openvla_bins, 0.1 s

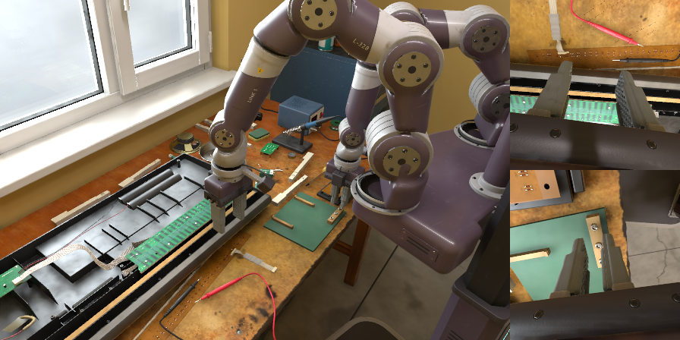R 241 87 1179, -3 82 57, 80 36 -48, 19. L -57 108 903, -3 82 57, -67 41 -63, 50. Base. Camera 1553, 4 -82 -57

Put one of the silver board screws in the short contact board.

128 128 128 128 128 128 51 128 128 128 128 128 128 137 128 128 128
